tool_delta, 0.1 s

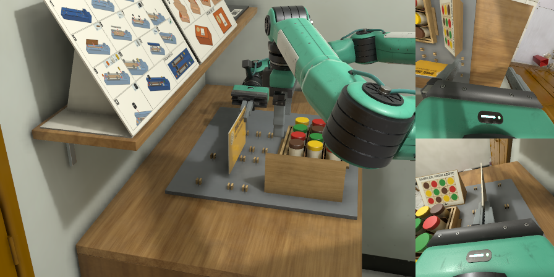R 96 601 1356, -26 34 -90, -96 -1 27, 2. L 154 443 982, 0 100 0, -27 0 -96, 110. Base. Camera 723, -1 44 90, 100 2 0

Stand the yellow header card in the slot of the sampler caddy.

R507458461501500501498 L501500500 B500500500
